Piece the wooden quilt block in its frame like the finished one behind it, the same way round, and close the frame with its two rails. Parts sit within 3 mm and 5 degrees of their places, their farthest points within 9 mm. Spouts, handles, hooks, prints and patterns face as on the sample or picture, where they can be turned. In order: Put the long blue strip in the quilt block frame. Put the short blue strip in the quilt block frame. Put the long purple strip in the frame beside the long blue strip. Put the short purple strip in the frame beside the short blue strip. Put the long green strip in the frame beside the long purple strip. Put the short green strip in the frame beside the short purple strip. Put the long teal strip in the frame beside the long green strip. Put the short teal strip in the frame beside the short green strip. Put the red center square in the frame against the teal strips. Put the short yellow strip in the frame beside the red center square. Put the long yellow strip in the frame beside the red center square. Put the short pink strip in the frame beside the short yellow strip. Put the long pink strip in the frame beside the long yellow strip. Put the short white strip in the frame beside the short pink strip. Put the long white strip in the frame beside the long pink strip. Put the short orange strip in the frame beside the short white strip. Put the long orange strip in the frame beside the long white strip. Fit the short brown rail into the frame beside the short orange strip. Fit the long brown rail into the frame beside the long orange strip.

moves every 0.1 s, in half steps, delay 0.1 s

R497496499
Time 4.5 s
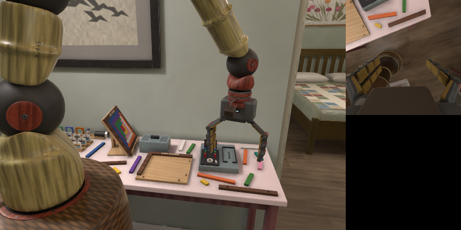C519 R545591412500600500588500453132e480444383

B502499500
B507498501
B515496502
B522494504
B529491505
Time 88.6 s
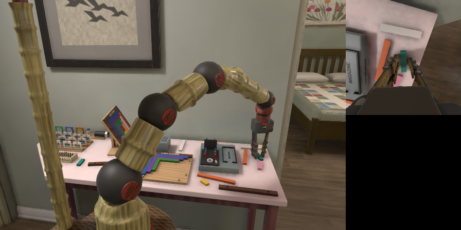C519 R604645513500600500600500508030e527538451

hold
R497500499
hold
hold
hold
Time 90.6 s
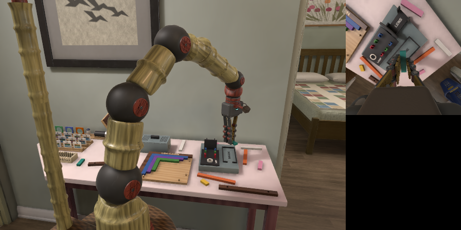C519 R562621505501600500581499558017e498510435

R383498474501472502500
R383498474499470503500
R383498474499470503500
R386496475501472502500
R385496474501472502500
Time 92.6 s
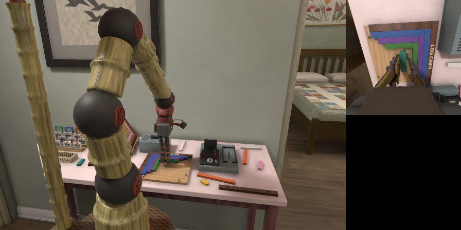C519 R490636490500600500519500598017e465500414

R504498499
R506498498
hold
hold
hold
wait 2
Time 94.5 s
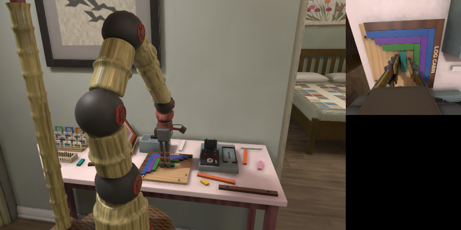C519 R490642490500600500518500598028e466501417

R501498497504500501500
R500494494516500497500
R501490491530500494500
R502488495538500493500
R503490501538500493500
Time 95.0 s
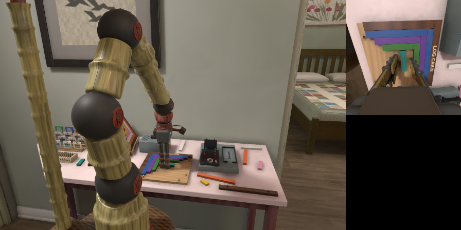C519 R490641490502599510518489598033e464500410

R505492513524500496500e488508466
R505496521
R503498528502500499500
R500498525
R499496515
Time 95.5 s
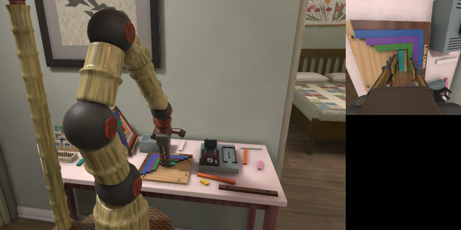C519 R491640494505596528518472594033e462501403

R499498509
R499498504
hold
hold
R501496497
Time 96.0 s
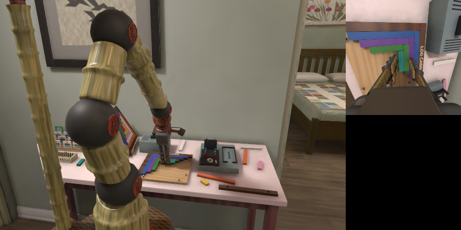C519 R490640497506596528518472594033e463501405

R500490494
R499482490
R494466489500502500500
R485454494498506501497
R460450501496516501500
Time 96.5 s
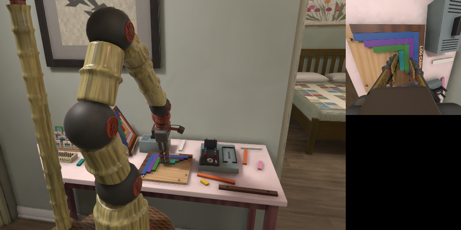C519 R489635495506596528519471594033e462501402

R434454504494526502500
R411462507494532502500
R401468506495536504500
R396476506493536504500
R396478506493536504500
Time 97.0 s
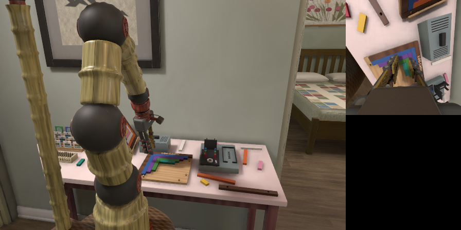C519 R469625497511597522543476587030e459499396

R394482506494536506500
R394480506494536508500
R394480505494536508500
R394480505494538508500
R394482505494538508500
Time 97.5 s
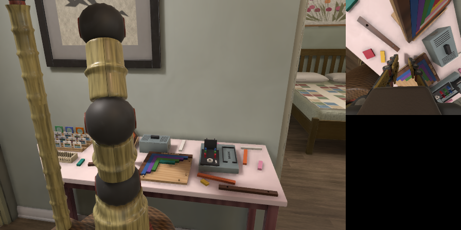C519 R442621499513598513569482570030e457498403

R394482506494536508500
R394480506496536508500
R393480507497536510500
R393482507497536510500
R394488506497538510500
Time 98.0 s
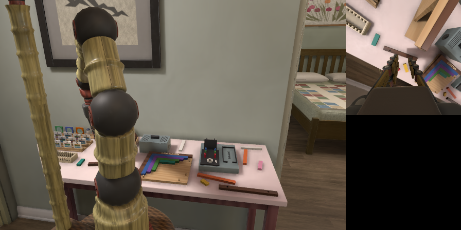C519 R414616502511599505589488543030e450499414

R396502506497538510500
R400522504497536510500
R419552504499536509500
R442576503499536509500
R468580500499536511500
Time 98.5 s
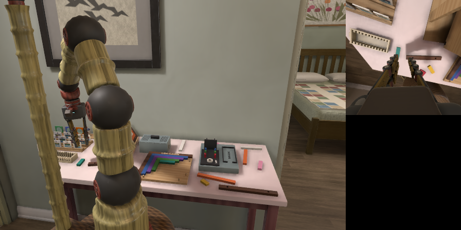C519 R390623504506600501599494512030e439503425

R485568499501532510500
R497548497501524508500
R501530497501514504500
hold
R501502497
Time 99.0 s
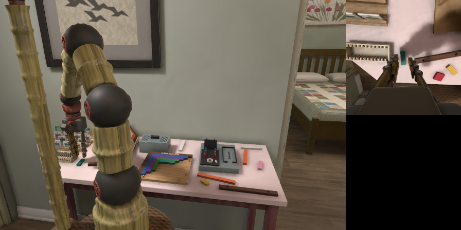C519 R387637504501600500600499491030e434508431

hold
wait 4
R499508498
R499520496
R499530496
R499528498
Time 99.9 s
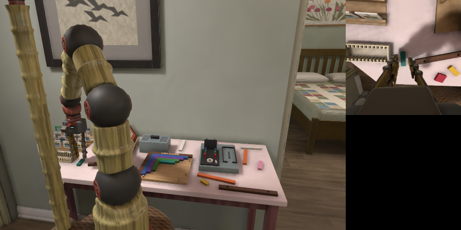C519 R386639504501600500600500491030e433509432

R501520497
R501510497501500502500
hold
R501498497
hold
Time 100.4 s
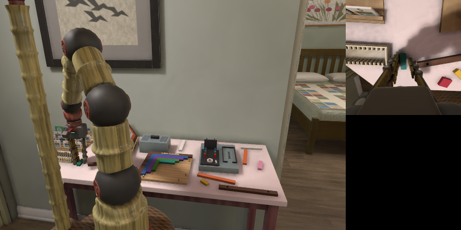C519 R386645504500600500600500491030e432511434

R499496498500500500481
hold
hold
hold
hold
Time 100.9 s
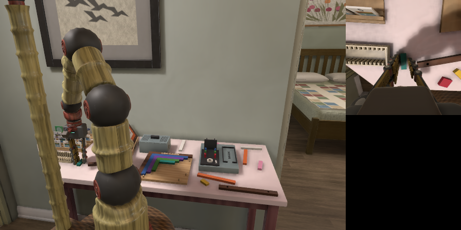C519 R386645504500600500600500491024e432511435

hold
hold
hold
R501490497
R501478497
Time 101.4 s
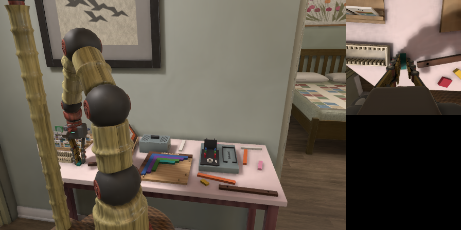C519 R386645504500600500600500491017e432511435

R507460496500502500500
R518444490
R538440483500502500500
R562446472500502500500
R583460463
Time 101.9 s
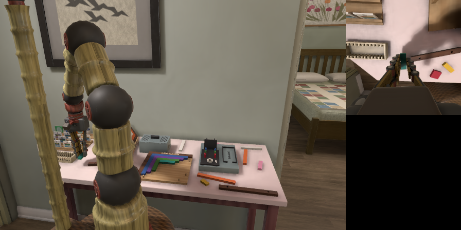C519 R392633502500600500599500489017e437506428

R591476458499502498500
R594488460499502498500
R596496459499502498500
R597498461499502498500
R598498465499502498500
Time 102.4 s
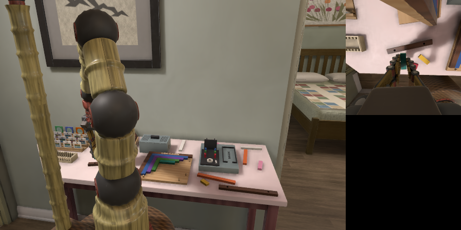C519 R415629491499600500599501488017e450500414

R599498468499502498500
R601498474499502496500
R603498480499502496500
R604498488
R605500492499502498500
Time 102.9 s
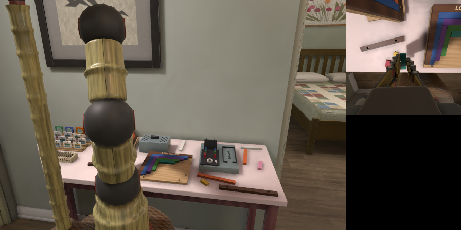C519 R441629485499600500599501486017e457499402

R605498498
R604498502501502496500
R603498505501502496500
R603502505
R606508506499502498500
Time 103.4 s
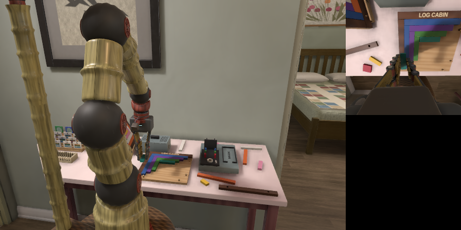C519 R468629485499600500599501484017e460499400

R595514506499504498500
R578522505
R554526503
R530524500501502497500
R511516501
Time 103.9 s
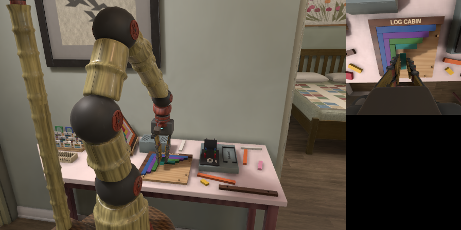C519 R487635486499600500598501482017e463500408

R504506499
hold
hold
hold
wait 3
R502506499
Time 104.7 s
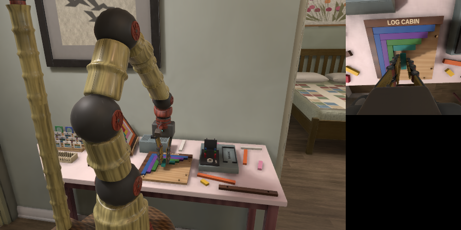C519 R488636487500600500598500481017e464500410

R503514501
R503520501
R503518501
R502512499
R502506499500500500516
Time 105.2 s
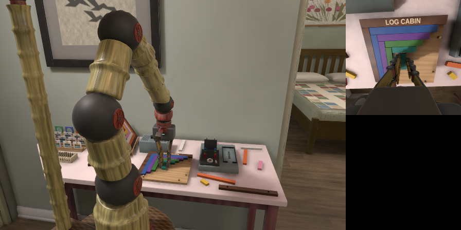C519 R489641487500600500598500481017e465501413

R499502498
hold
hold
hold
R501498497
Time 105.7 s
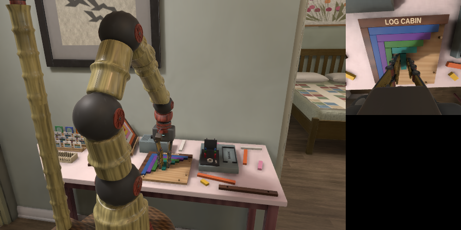C519 R488642487500600500598500481023e465502414

hold
hold
R501498497501500502500
R503494497503500516500
R505490496506500530500
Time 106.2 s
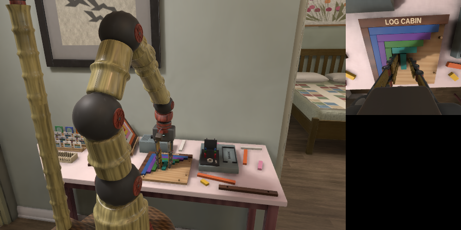C519 R488642487498600500598502482033e465502414

R503488497507500538500
R497490497507500538500
R485492501506500523500
R478496503
R472498503501500502500
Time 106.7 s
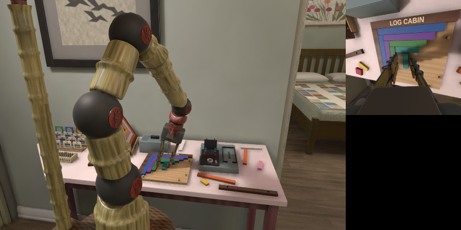C519 R487640487472596505594528482033e470503416

R475498506
R485496507
R493496504
hold
R499498498
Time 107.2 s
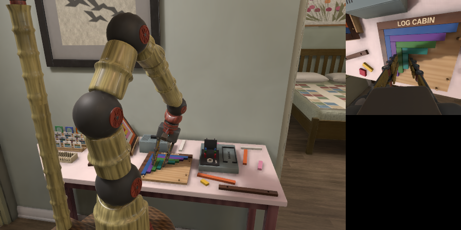C519 R483640489472596505594529482033e469503416

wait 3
R501496497
R505490496
R507482496
R501468496
R487458494499496498515
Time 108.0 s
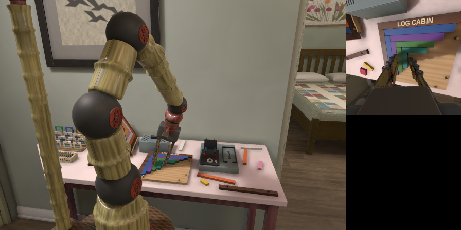C519 R483638489472596505594529482033e469502415

R470460491501484496500
R454472488500474494500
R447484488500468494500
R445488487499466492500
R444492485500464494500
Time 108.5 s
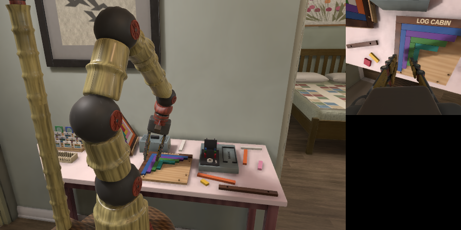C519 R473631487476597500597524500042e464500408

R444492485500464494500
R446496485500464494500
R447496486502466495500
R446498485502466495500
R444496485502466495500
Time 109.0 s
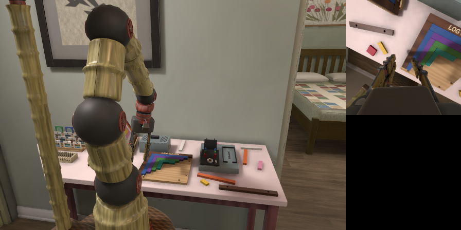C519 R458630484484599495593517532048e461499405

R445496487504466494500
R445498487504466494500
R444498485504464494500
R445498487505464496500
R445498487505466496500
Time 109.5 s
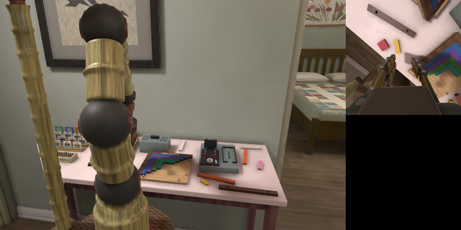C519 R444630481493600494579509560048e458499402

R447500486505466496500
R447504486505466496500
R445508487506466498500
R447514488506466498500
R454520488506468498500
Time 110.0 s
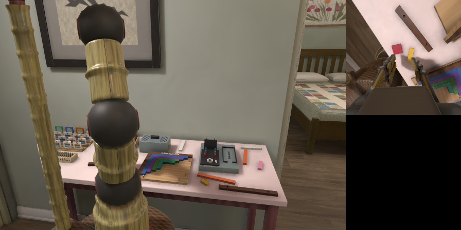C519 R429632478499600498557503582048e457499401

R470522491504478499500
R485520494503488501500
R497510497
hold
hold
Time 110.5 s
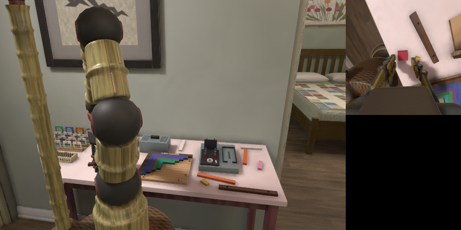C519 R423637477500600500545500589048e455500404

hold
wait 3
R499508498
R499520498500498500500
R499528498
R499526498
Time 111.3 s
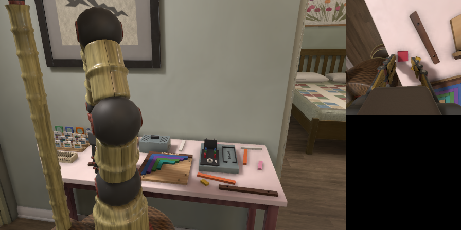C519 R423639477500600500545500589048e454500406

R499518496
R501510496
hold
hold
hold
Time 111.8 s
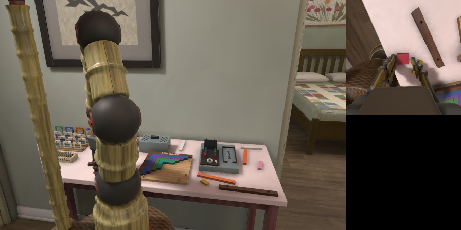C519 R423644477500600500544500590048e453502409

R501498497500500500481
hold
hold
hold
hold
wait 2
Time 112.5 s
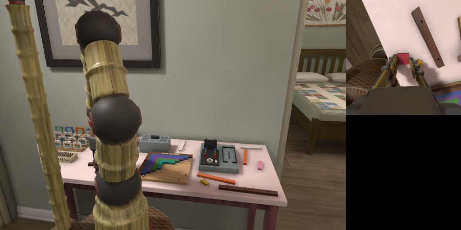C519 R423644477500600500544500590035e453502409

hold
R500490500
R502478499500498500500
R508460499500496500500
R519446500500494500500
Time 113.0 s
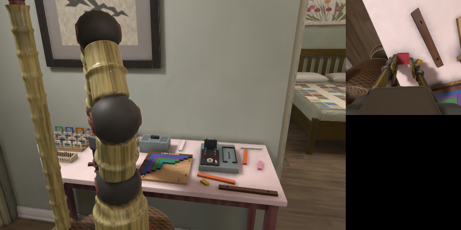C519 R423643477500600500544500590035e453501408

R540442501500492500500
R565450505500492500500
R583466508500492500500
R592480509501492497500
R594490508501492496500
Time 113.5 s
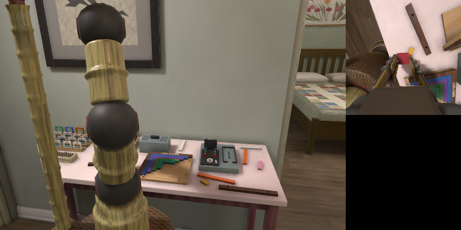C519 R435631478498600500538501593035e458499398

R596494508501492496500
R596498508499492498500
R596500508499492498500
R596500509501492497500
R596498509501492497500
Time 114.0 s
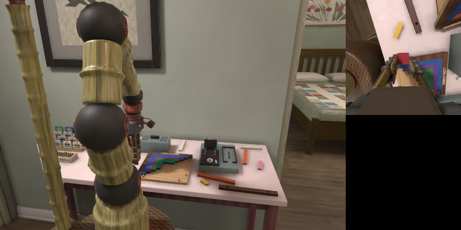C519 R460630481499600500531501595035e459498397

R596500509501492497500
R596506508501492496500
R587512506499492496500
R574518506499492498500
R554524505501492497500
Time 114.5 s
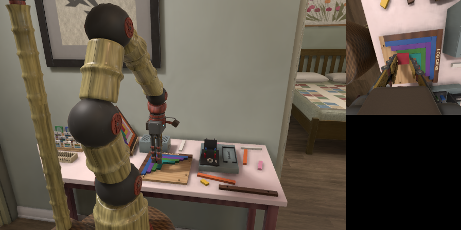C519 R484631483499600500524500597035e462499403

R532522502501492497500
R512516498501494497500
hold
hold
hold
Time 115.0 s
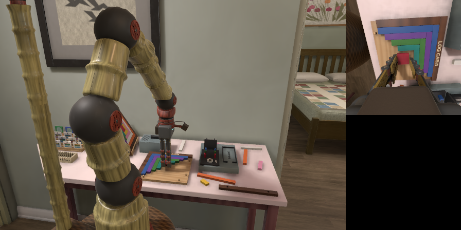C519 R491636484500600500519500598035e464500408

hold
hold
R501498497
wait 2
R501506497
R501514496
R501518496
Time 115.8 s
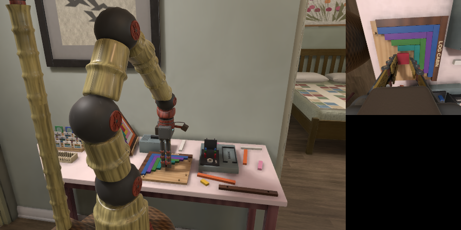C519 R491637484500600500519500598035e464500408

R499516498
R499512498
R499508498500500500510
R499502498500500500509
hold
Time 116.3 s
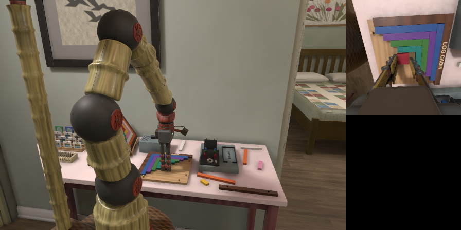C519 R491641484500600500519500598035e465501411

hold
hold
hold
R501498497502500499500
R501494496512500498500
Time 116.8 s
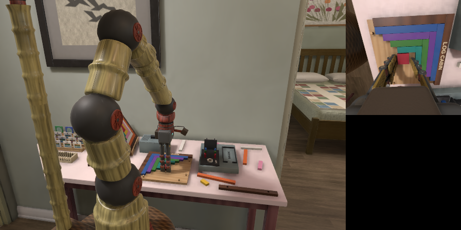C519 R491641484500600500519500598044e465501411

R499490492526500495500
R499488492534500495500
R499490496532500493500
R501494510520500495500
R503498522
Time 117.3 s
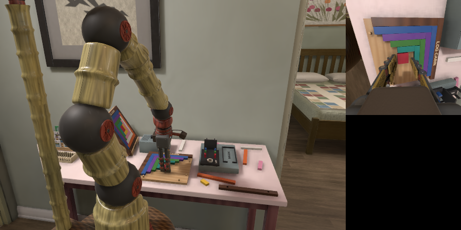C519 R491639483505597522519477596044e461501398

R504500524
R500498519
R497496510
R498496507
hold
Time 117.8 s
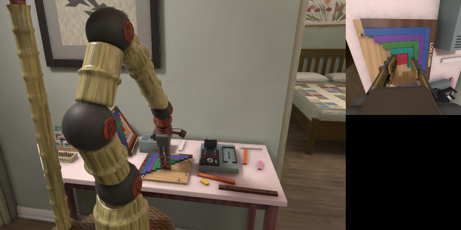C519 R491640489505597523518476595044e462501401

hold
hold
R500490494
R500482487
R506468485
R516460484498504501486
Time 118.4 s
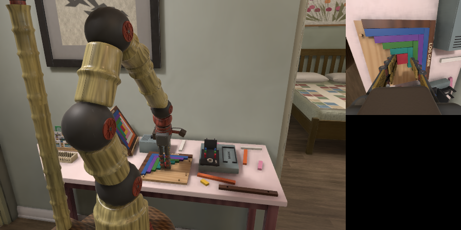C519 R491638488505597523518476595044e461501399

R535464473494516502500
R554476460491526503500
R565484455491532503500
R567490454491534503500
R566494452489534504500
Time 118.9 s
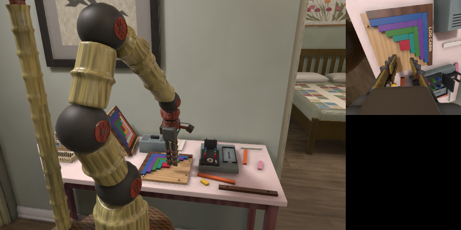C519 R501631480506598518534481592036e459499394

R566496452489534504500
R566498452489534504500
R565502450491534503500
R566504452491534503500
R564508453491534505500
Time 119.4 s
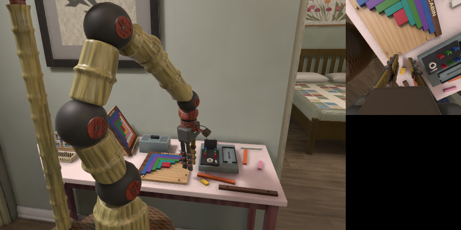C519 R518631468505600508560491579030e462499398

R559516457490532508500
R550522462491530505500
R533524474492522503500
R516520486496514501500
hold
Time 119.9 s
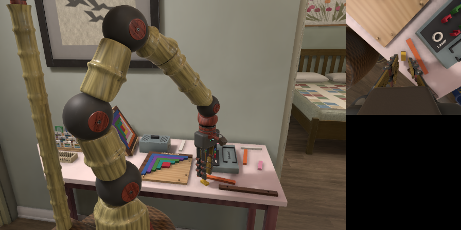C519 R531635459500600501579500561030e471500405

R499502498
hold
hold
hold
hold
hold
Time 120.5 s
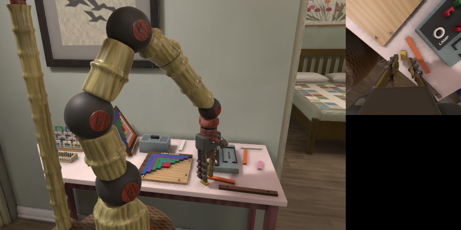C519 R532637458500600500581500559030e472500406

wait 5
R497498499
hold
hold
hold
R499508498
R497520499
R497528499
